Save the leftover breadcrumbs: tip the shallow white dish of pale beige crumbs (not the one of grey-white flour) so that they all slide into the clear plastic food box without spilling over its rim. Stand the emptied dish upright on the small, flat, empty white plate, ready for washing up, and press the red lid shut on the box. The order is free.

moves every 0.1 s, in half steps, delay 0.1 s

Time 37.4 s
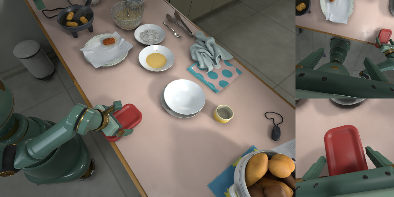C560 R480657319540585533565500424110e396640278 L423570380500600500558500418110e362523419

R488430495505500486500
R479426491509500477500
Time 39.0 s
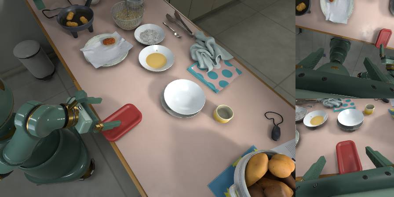C560 R472631316561567542563490423110e387641275 L423570380500600500558500418110e362523419

done
